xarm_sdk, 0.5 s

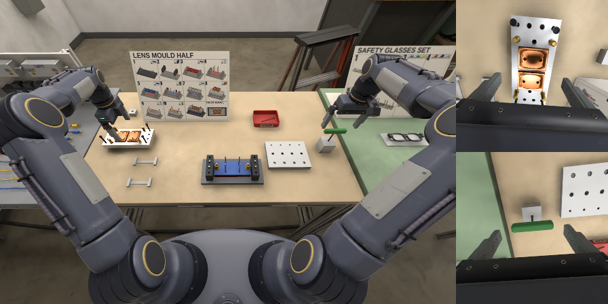R 519 -418 152, 0 0 -100, 0 100 0, 110. L 561 435 93, -1 -1 -100, 100 0 -1, 106. Base. Head 0 55. Camera 46 0 656, 57 0 -82, 0 -100 0
right.set_servo_cartesian([519.3, -417.7, 152.4, -179.9, 0.2, -180.0])
right.set_gripper_position(847)
left.set_servo_cartesian([560.5, 434.6, 93.0, -179.7, 0.5, 90.3])
left.set_gripper_position(821)
base.move(0.0, 0.0, 0.0)
head.move(0.0, 55.0)

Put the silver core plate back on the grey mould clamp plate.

right.set_gripper_position(850)
left.set_servo_cartesian([561.7, 435.8, 62.3, -179.9, 0.2, 90.3])
